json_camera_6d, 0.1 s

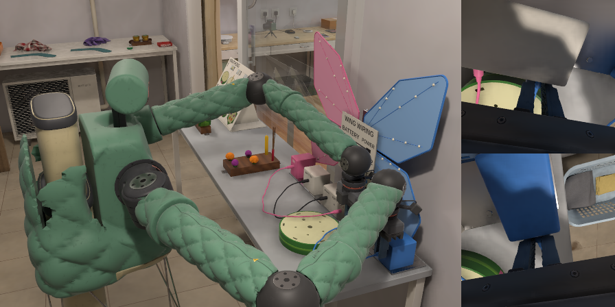R 415 273 1329, 3 91 41, 32 38 -87, 10. L 365 211 1464, 3 91 41, 31 38 -87, 11. Base. Camera 859, -2 -91 -41
{"right": {"position": [0.415, 0.273, 1.329], "rotation": [0.948, -0.157, 0.276, 0.316, 0.380, -0.869], "gripper": 0.010}, "left": {"position": [0.365, 0.211, 1.464], "rotation": [0.949, -0.157, 0.273, 0.313, 0.384, -0.869], "gripper": 0.011}, "base": [0.000, 0.000, 0.000]}

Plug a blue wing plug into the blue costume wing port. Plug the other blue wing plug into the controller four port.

{"right": {"position": [0.414, 0.273, 1.328], "rotation": [0.948, -0.158, 0.277, 0.317, 0.381, -0.869], "gripper": 0.023}, "left": {"position": [0.363, 0.209, 1.464], "rotation": [0.949, -0.156, 0.273, 0.313, 0.385, -0.868], "gripper": 0.024}, "base": [0.000, 0.000, 0.000]}
